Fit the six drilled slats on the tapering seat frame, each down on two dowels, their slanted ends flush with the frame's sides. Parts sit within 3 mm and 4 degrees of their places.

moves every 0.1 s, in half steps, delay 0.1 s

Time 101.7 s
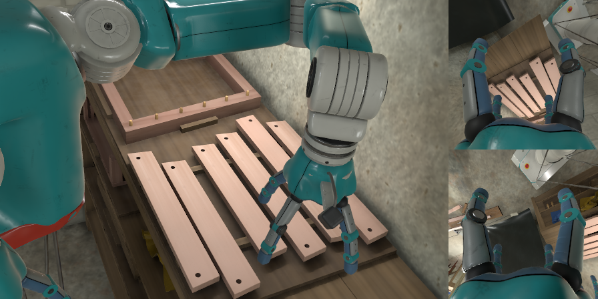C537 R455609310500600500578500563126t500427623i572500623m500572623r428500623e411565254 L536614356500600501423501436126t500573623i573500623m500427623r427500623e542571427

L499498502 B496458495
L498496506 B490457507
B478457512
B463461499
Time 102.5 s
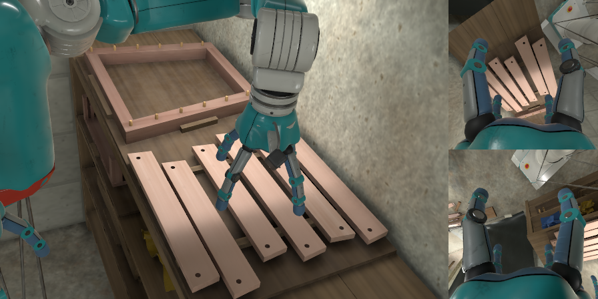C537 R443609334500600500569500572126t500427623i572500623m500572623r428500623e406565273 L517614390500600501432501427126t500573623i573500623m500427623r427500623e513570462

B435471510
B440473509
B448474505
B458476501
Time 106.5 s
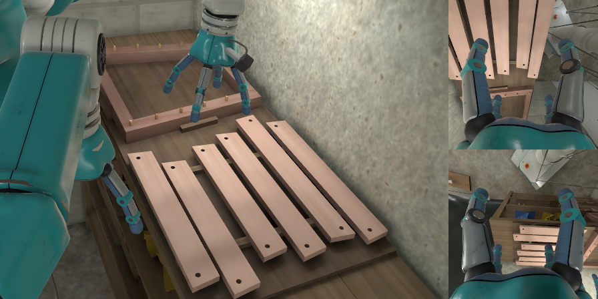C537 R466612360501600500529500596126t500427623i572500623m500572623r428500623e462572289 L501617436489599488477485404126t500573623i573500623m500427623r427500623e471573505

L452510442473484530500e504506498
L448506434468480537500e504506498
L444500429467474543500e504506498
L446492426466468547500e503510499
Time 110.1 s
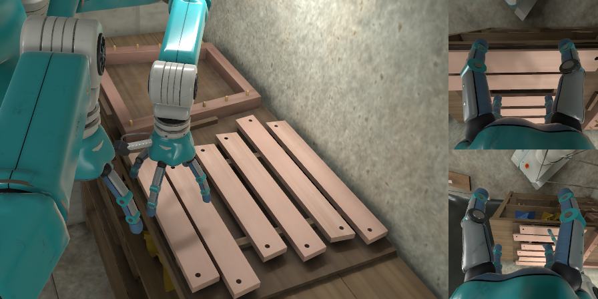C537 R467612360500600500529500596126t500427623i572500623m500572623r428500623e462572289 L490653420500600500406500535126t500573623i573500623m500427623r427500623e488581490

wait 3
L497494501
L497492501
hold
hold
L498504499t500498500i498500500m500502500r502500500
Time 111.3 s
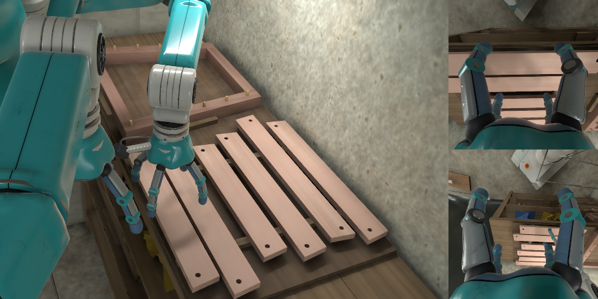C537 R467612360500600500529500596126t500427623i572500623m500572623r428500623e462572289 L489655419500600500406500534111t500562623i562500624m500438624r438500624e488583489

L498514499t500494500i489500500m500511500r511500500
L499512497t500495500i489500500m500511500r511500500
L498512496t500495500i491500500m500509500r509500500
L497514498t500494500i496500500m500504500r504500500
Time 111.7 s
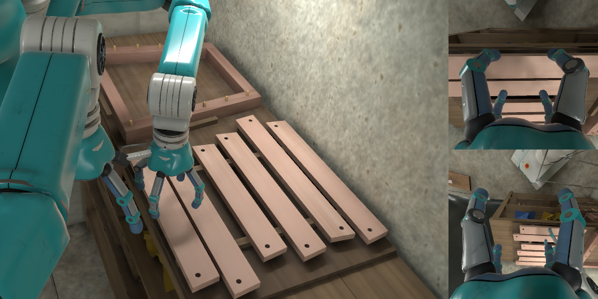C537 R466612360500600500529500596126t500427623i572500623m500572623r428500623e462572289 L489659419500600500406500534092t500555624i550500623m500450623r450500623e489585488

L498514499t500493500i497500500m500503500r503500500
L498512499t500500499i494500500m500506500r506500500
L498512499t500491500i480500497m500520497r520500497
L498514499t500497500i499500500m500501500r501500500
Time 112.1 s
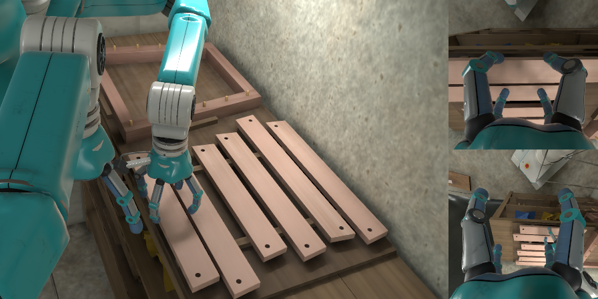C537 R466612360500600500529500596126t500427623i572500623m500572623r428500623e462572289 L489663418500600500406500534081t500550623i545500623m500455623r455500623e489588488

L498512499t500494500i497500500m500503500r503500500
L496506499t500501500i510500501m500490501r490500501
L492502497i506500500m500490501
L488502497m500488501r492500500
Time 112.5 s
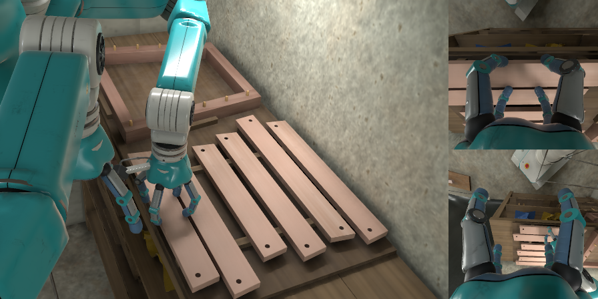C537 R466612360501600500529500596126t500427623i572500623m500572623r428500623e462572289 L489665418501600500406501534069t500545623i542500623m500462622r459500623e489589487

L486504496m500489501r493500500
L484504494m500490501
L486504493m500492501
L489504495m500494501
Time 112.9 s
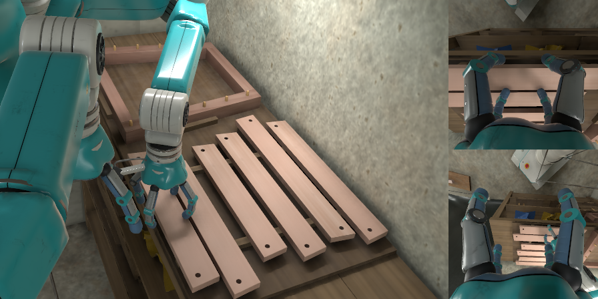C537 R466612360501600500529500596126t500427623i572500623m500572623r428500623e462572289 L486665417501600500406501534080t500546623i545500623m500453623r452500623e489590486

L494506498m500496501
L497508501m500498501r501500500
L502510501m500499501r502500500
L502514501m500500501r503500500
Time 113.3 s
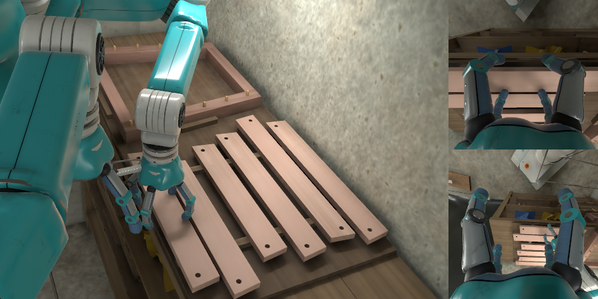C537 R466612360501600500529500596126t500427623i572500623m500572623r428500623e462572289 L486665417502600499406502534082t500546623i545500623m500450623r451500623e489590486

L503516502r504500501
Lm500500502r504500501
L501516503501500506500m500500502r505500501
Lm500501502
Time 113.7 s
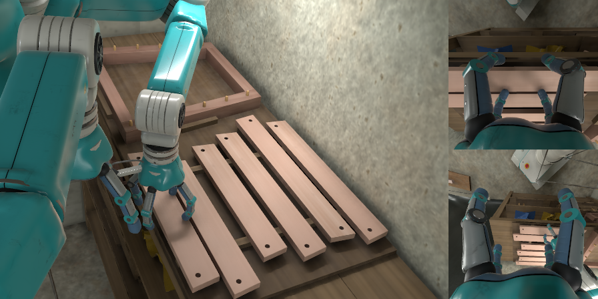C537 R466612360501600500529500596126t500427623i572500623m500572623r428500623e462572289 L486665417503600500406503534081t500546623i545500623m500452622r451500622e489591486

Lr506500501
L499512504m500501502
L499496504r507500501
L499476504r507500501
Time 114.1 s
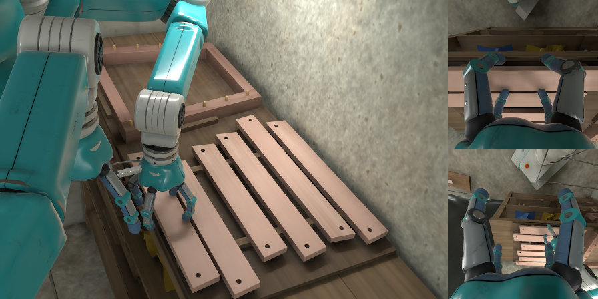C537 R466612360501600500529500596126t500427623i572500623m500572623r428500623e462572289 L486665417503600500406503534080t500546623i545500623m500452623r452500623e489590486

L499460502m500502502r502500500
L498454499m500502500r498500500
L498468499m500501499
hold
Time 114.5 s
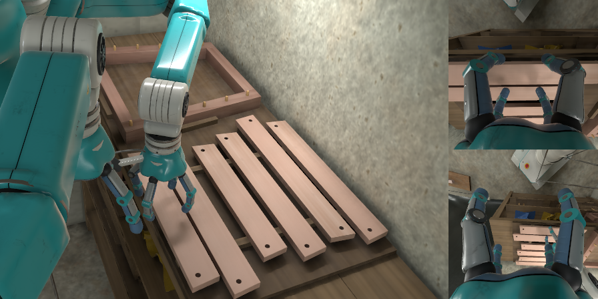C537 R466612360501600500529500596126t500427623i572500623m500572623r428500623e462572289 L486658417501600500406501534078t500546623i545500623m500454625r456500623e489586487

hold
hold
L506508506
L513518509
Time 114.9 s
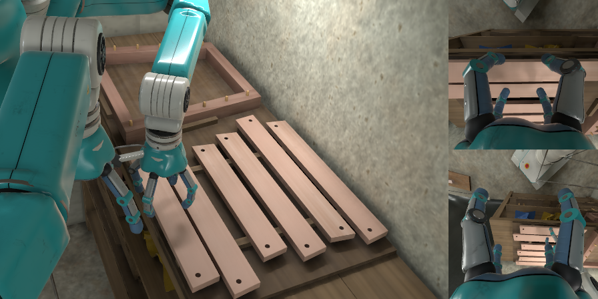C537 R466612360501600500529500596126t500427623i572500623m500572623r428500623e462572289 L487657417500600500406500534078t500546623i545500623m500454623r455500623e489586487

L513524509
L508526506
L503524502
L499518502
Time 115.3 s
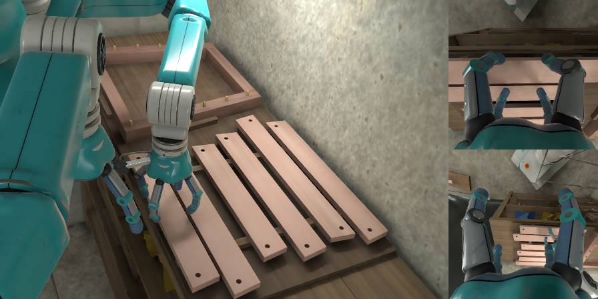C537 R466612360500600500529500596126t500427623i572500623m500572623r428500623e462572289 L489663418500600500406500534078t500546623i545500623m500454623r455500623e489589488

L496508499
L491506499
L486504496
L482504495
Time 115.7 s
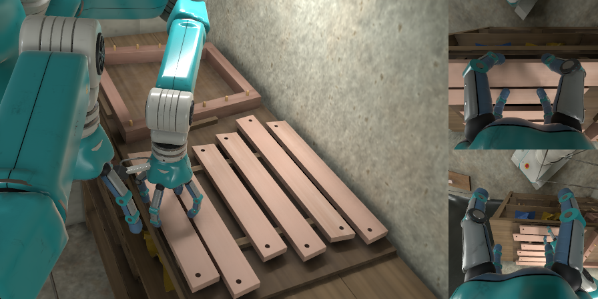C537 R466612360501600500529500596126t500427623i572500623m500572623r428500623e462572289 L489665418502600500406502534079t500546623i545500623m500454623r454500623e489590487

L482506495
L484502494
L484502494m500502501r502500500
L489504498m500503501
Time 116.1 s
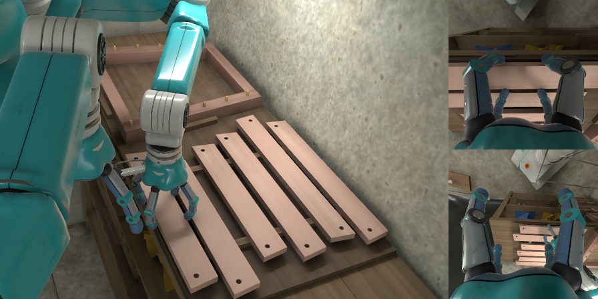C537 R467612360500600500529500596126t500427623i572500623m500572623r428500623e462572289 L487665417501600500406501534080t500546623i545500623m500452623r453500623e489591486

L494506501
L496508502m500504501r503500500
L496510502
L498512503r503500500
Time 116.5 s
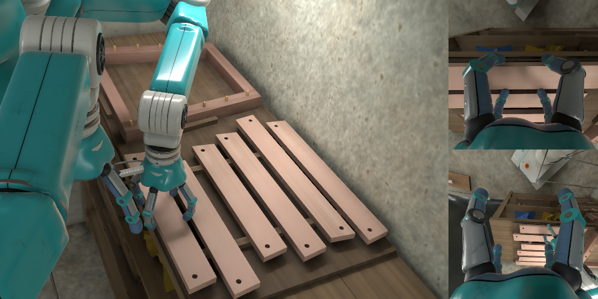C537 R466612360501600500529500596126t500427623i572500623m500572623r428500623e462572289 L487666417502600500406502534080t500546623i545500623m500453623r453500623e489591486

Lm500504501
L494510501m500505500r503500500
hold
hold
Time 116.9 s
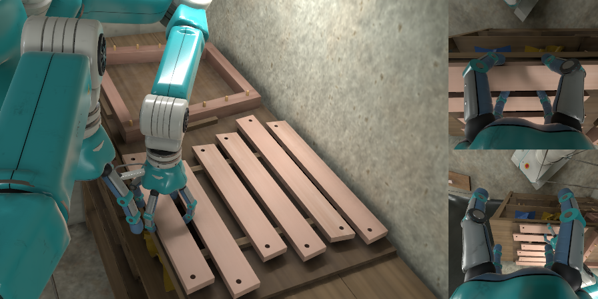C537 R467612360500600500529500596126t500427623i572500623m500572623r428500623e462572289 L487668417500600500406500534078t500546623i546500623m500455624r455500623e489592486

hold
hold
Lt500492500i492500500m500501500r501500500
L500496500t500488500i499500500
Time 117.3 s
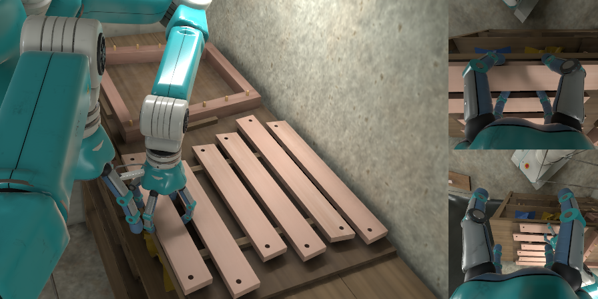C537 R467612360500600500529500596126t500427623i572500623m500572623r428500623e462572289 L487668417500600500406500534077t500546623i546500623m500456623r455500623e489592486

Lt500497500i495500500m500506500r506500500
Lt500490498i482500497m500522496r521500497
Lt500481495i469500492m500534490r534500491
Lt500477493i466499489m500536487r536499488
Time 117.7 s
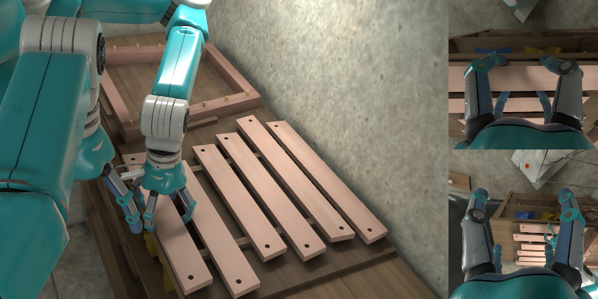C537 R467612360500600500529500596126t500427623i572500623m500572623r428500623e462572289 L487668417500600500406500534072t500543624i543500623m500457623r457500623e489592486

L499486502m500535488
L499466502i467499489r534499488e503476499
L498444499i467499489r534499488
L498426499i467499489r534499488
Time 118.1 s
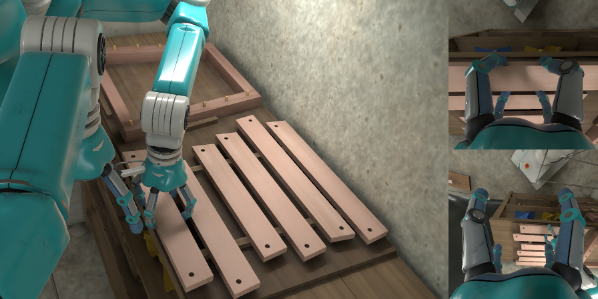C537 R467612360500600500529500596126t500427623i572500623m500572623r428500623e462572289 L487663417500600500406500534070t500542623i542500623m500458623r458500623e489588487

L500426500
L500440500
L497460501i467499489r533499489
hold
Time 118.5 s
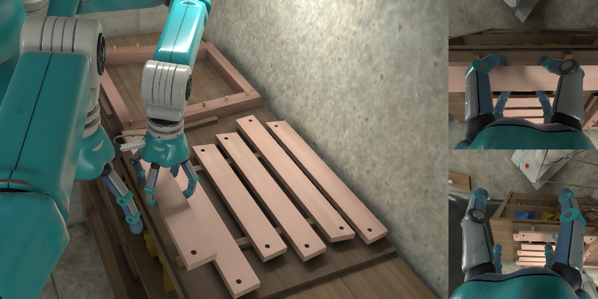C537 R467612360500600500529500596126t500427623i572500623m500572623r428500623e462572289 L487650417500600500406500534070t500542623i542500623m500458623r458500623e489581488

Li467499489r534499489
L500496500i467499489m499534488r534499488
Li467499489m499534488r534499489
L502496511i467499489m499534488r533499489
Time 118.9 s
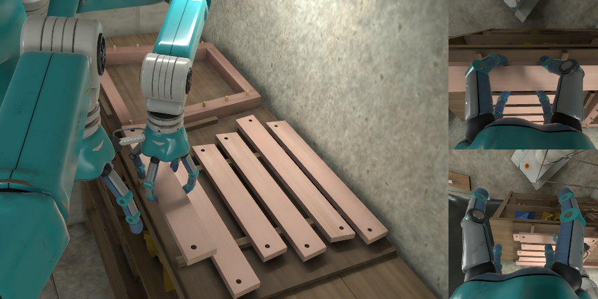C537 R467612360500600500529500596126t500427623i572500623m500572623r428500623e462572289 L487649417500600500406500534070t500542623i542500623m500458623r458500623e489580488

L506496531i467498489m499534488r533498489
L513496559i467498489m499534488r533498489
L521496588i467498489m499534488r533498489
L526494609i467498489m499534488r533498489
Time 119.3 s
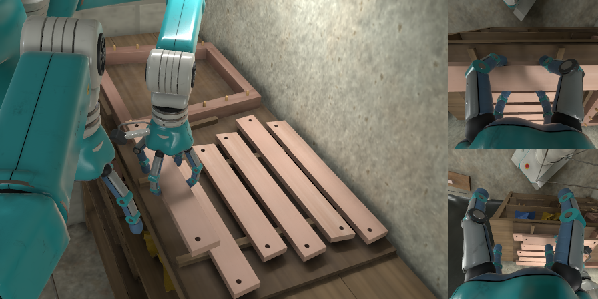C537 R467612360500600500529500596126t500427623i572500623m500572623r428500623e462572289 L490649427500600500406500534070t500542623i542500623m500458623r458500623e480575498

L528494620499500502500i467498489m499534488r533498489
L528496624i467498489m499534488r533498489
L526496628i467498489m499534488r533498489
L521496627i467498489m499534488r533498488
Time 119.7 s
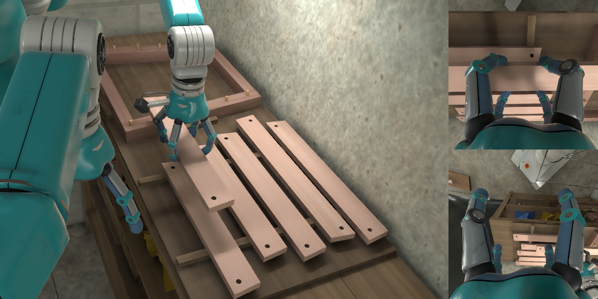C537 R466612360500600500529500596126t500427623i572500623m500572623r428500623e462572289 L496649453500600499406500534070t500542623i542500623m500458623r458500623e461564511

L516496628i467498489m499534488r533498488
L511494628502500501500i467498489m499534489r533498489
L506494629i467498489m499534489r533498489
L498496629i467498489m499534489r533498489
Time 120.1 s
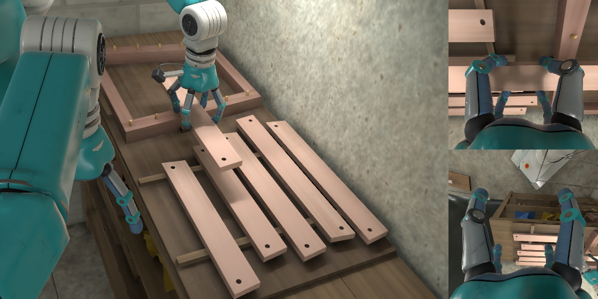C537 R466612360500600500529500596126t500427623i572500623m500572623r428500623e462572289 L500649481500600500406500534070t500542623i542500623m500458623r458500623e448555514

L491494629500500500500i467498489m499533489r533498489
L482494628i467497489m499533489r533497489
L476496626500500500500i467497489m499533489r533497489
L468496623i467497489m499533489r533497489e476494503
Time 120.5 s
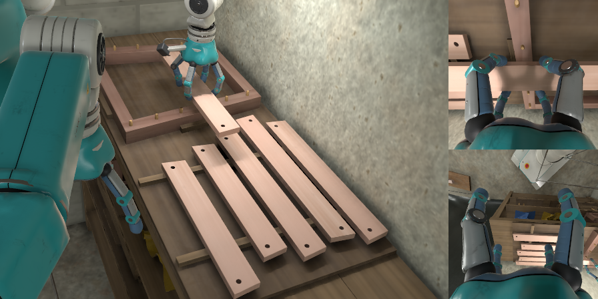C537 R466612360500600500529500596126t500427623i572500623m500572623r428500623e462572289 L499649509500600500406500534070t500542623i542500623m500458623r458500623e441551514

L462494622i467497489m499533489r533497489
L460498615i467497489m499533489r533497489
L459506605500500500500i467497489m499533489r533497489
L468516580i467497489m499533489r533497489
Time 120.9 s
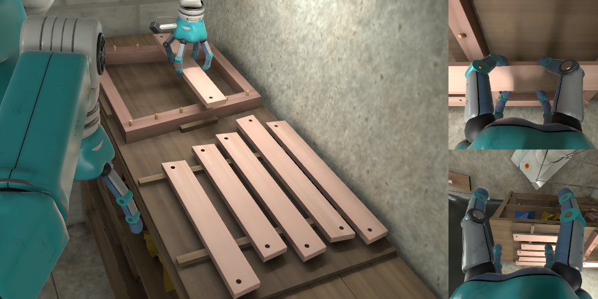C537 R466612360501600500529500596126t500427623i572500623m500572623r428500623e462572289 L491650535500600500406500533070t500542623i542500623m500458623r458500623e439551514

L481526547i467497489m499533489r533497489
L490524522i467497489m498533489r533497489
Li467497489m498533489r533497489
Li467497489m498533489r533497489
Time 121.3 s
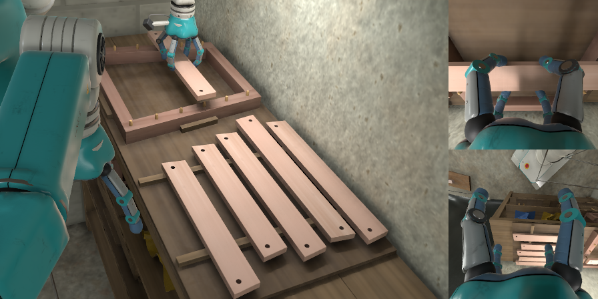C537 R467612360500600500529500596126t500427623i572500623m500572623r428500623e462572289 L487655545500600500406500533070t500542623i542500623m500458623r458500623e441554515

Li467497489m498533489r533497489
Li467496489m498533489r533497489
L504496501i467496489m498533489r533496489
L511498502i467496489m498533489r533496489
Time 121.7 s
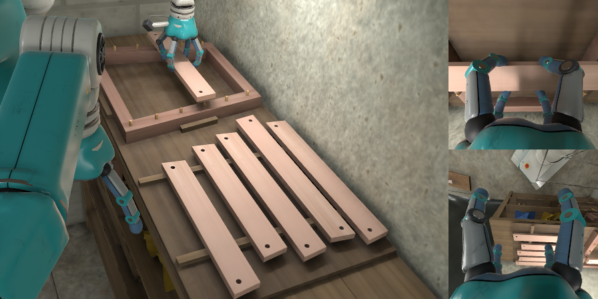C537 R466612360500600500529500596126t500427623i572500623m500572623r428500623e462572289 L487655545500600500406500533070t500542623i542500623m500458623r458500623e442554515

L513500502500502500500i467496489m498533489r533496489
L511504502i467496489m498533489r533496489
L506506502i467496489m498533489r533496489
L502506501t500479495i467496489m498533489r533496489
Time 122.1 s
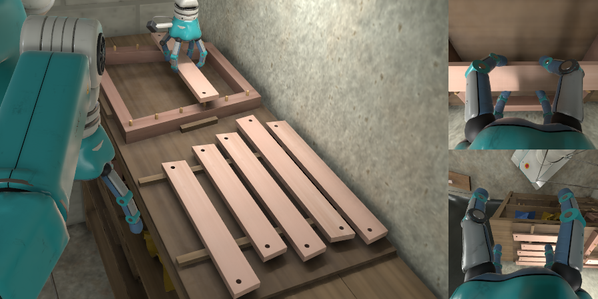C537 R466612360500600500529500596126t500427623i572500623m500572623r428500623e462572289 L490657545500600500406500534070t500542623i542500623m500458623r458500623e444556515

L500508500i468496489m498533489r533496489
L500512500i468496489m498533489r533496489
L500516500i468496489m498533489r533496489
L500516500i468496489m498533489r533496489
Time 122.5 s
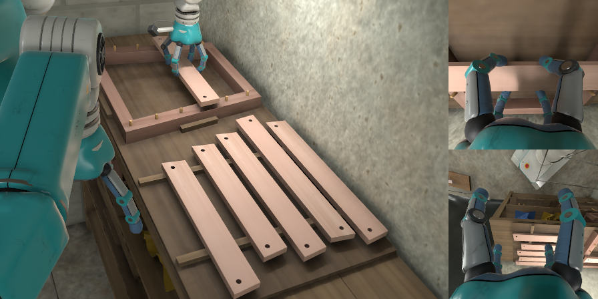C537 R466612360500600500529500596126t500427623i572500623m500572623r428500623e462572289 L490660545500600501406500534070t500542623i542500623m500458623r458500623e446558515

L500512500i468496489m498533489r533496489
L500504500i468496489m498533489r533496489
Li468496489m498533489r533496489
Li468496489m498533489r533496489
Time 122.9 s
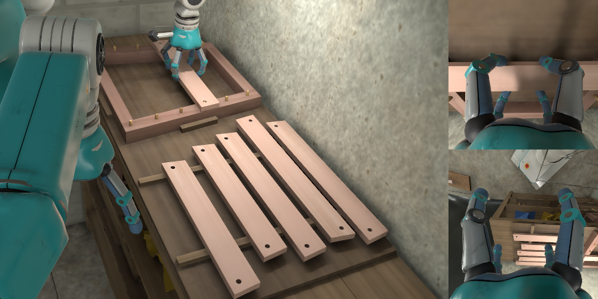C537 R466612360501600500529500596126t500427623i572500623m500572623r428500623e462572289 L490662545500600501406500534070t500542623i542500623m500458623r459500623e447559515

Li468496489m498533489r533496489
Lt500489498i483498496m499518496r518498496
Lt500499500i499500500m500501500r501500500
L500498500t500501500i501500500m500499500r499500500
L500496500t500502500i502500500m500498500r498500500
L498482499t500503500i503500500m500497500r497500500
L499464497t500506500i506500500m500493500r493500500
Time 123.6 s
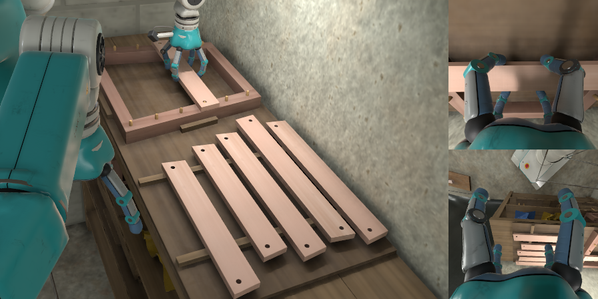C537 R466612360500600500529500596126t500427623i572500623m500572623r428500623e462572289 L491662545500600501406500534076t500545623i545500623m500456623r456500623e446558515

L501446481t500506500i506500500m500493500r493500500
L505436453t500504500i504500500m500495500r496500500
L510448420t500501500m500499500
L513472393
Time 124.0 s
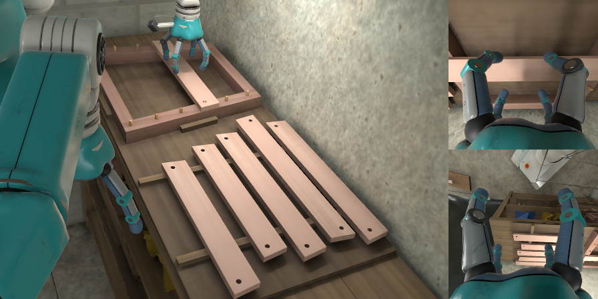C537 R466612360500600500529500596126t500427623i572500623m500572623r428500623e462572289 L491651538500600501406500534088t500550623i550500623m500449623r450500623e439551514

L518492380
L518498375
L517498374
L517498374
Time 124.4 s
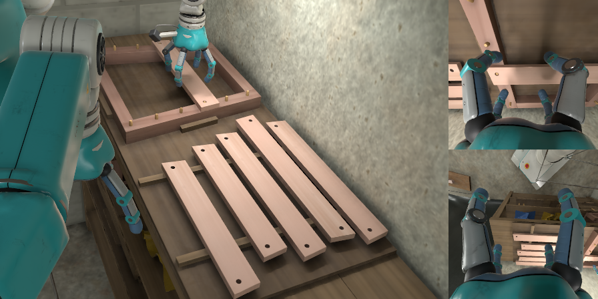C537 R466612360500600500529500596126t500427623i572500623m500572623r428500623e462572289 L495649511500600500406500535087t500550623i550500623m500450623r450500623e439550514

L517498374500498500500
L518498375
L518498375
L518498375
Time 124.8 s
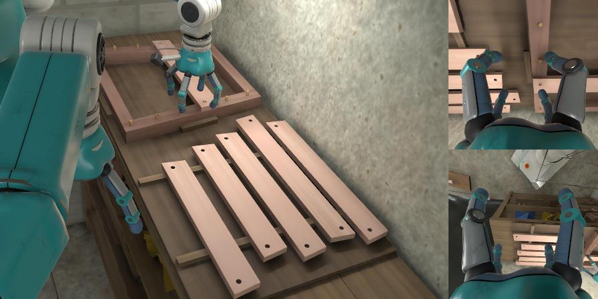C537 R466612360501600500529500596126t500427623i572500623m500572623r428500623e462572289 L498649484500600500406500534087t500550623i550500623m500450623r450500623e449556514

L517496374500500500500
L517496374e583548473
L518498372
L519496374501500498500
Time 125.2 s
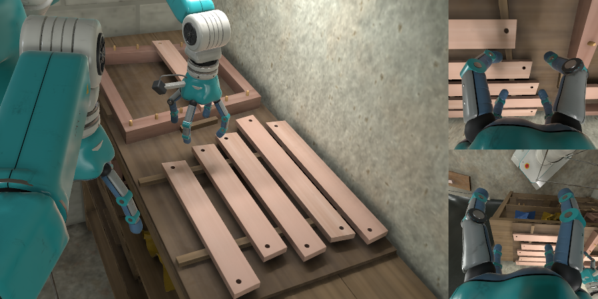C537 R466612360501600500529500596126t500427623i572500623m500572623r428500623e462572289 L502649456499600500406499534087t500550623i550500623m500450623r450500623e466567508

L517498374
L515498376
L515506383498500499500
L513520398
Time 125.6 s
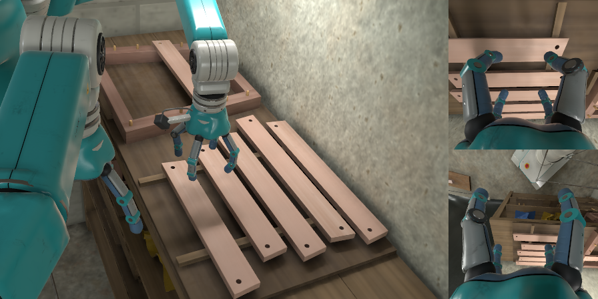C537 R466612360501600500529500596126t500427623i572500623m500572623r428500623e462572289 L505649428500600500406499534087t500550623i550500623m500450623r450500623e486578492

L507532428
L502536461e525526459
L500528486
L499512497
